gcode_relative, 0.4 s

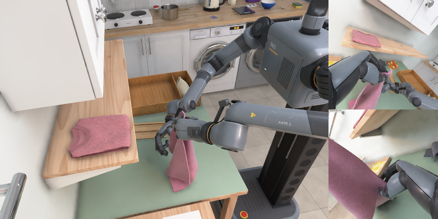R 589 93 948, -17 91 -38, 98 18 0, 21, tips 17 30 123, 25 68 124, 6 67 124, -13 40 66. L 546 143 1159, -7 -86 -50, -100 8 1, 0, tips 17 -38 125, 24 -53 125, 6 -51 125, -14 -43 56. Base. Camera 686 715 1699, -10 -76 -64, -98 17 -5

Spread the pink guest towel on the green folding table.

T1 G91 G1 X0.0 Y0.0 Z0.0 A0.0 B0.0 C0.0 S19.0
T1 M100 (thumb) -0.1 1.7 -0.1
T1 M100 (index) 0.0 -1.0 -0.3
T1 M100 (middle) 0.0 -1.7 -0.3
